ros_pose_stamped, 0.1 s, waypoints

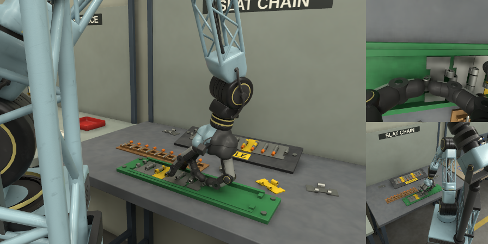R 313 -410 25, 15 15 -98, 68 70 21, 4, tips 0 -15 159, 30 96 176, 0 12 161, -30 95 177. Camera -375 -205 394, 95 -19 -26, -19 -98 2
pose: {position: {x: 0.3130, y: -0.4100, z: 0.0253}, orientation: {x: 0.374, y: 0.921, z: 0.100, w: 0.040}}
gripper: {position: 0.0037}
thumb: {thumb_x: 0.0000, thumb_y: -0.0153, thumb_z: 0.1590}
index: {index_x: 0.0303, index_y: 0.0957, index_z: 0.1762}
middle: {middle_x: 0.0000, middle_y: 0.0117, middle_z: 0.1606}
ring: {ring_x: -0.0303, ring_y: 0.0945, ring_z: 0.1766}

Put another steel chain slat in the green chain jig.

pose: {position: {x: 0.3177, y: -0.4058, z: 0.0249}, orientation: {x: 0.376, y: 0.920, z: 0.099, w: 0.044}}
gripper: {position: 0.0003}
thumb: {thumb_x: 0.0000, thumb_y: 0.0008, thumb_z: 0.1484}
index: {index_x: 0.0303, index_y: 0.0956, index_z: 0.1762}
middle: {middle_x: 0.0000, middle_y: -0.0130, middle_z: 0.1427}
ring: {ring_x: -0.0303, ring_y: 0.0945, ring_z: 0.1767}
